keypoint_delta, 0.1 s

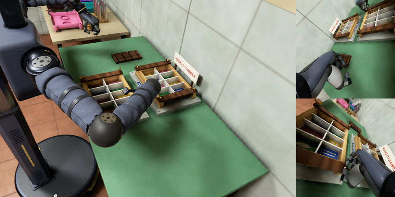R 27 724 729, 0 100 0, -19 0 98, 3, tips 18 33 107, 18 58 108, 6 45 63, -10 43 56, -22 42 51. L -295 628 1219, 1 100 0, -95 1 31, 12, tips 17 -28 107, 17 -67 108, 7 -44 74, -10 -40 66, -21 -39 60. Base. Camera 801, 6 68 73, 100 -9 0

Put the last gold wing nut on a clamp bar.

R500501500501500494499500503t500498500i500501500m500500501r500500500l501500501 L500500500505500498496500501t500499500i500500500m500500500r500500500l500500500 B500500500
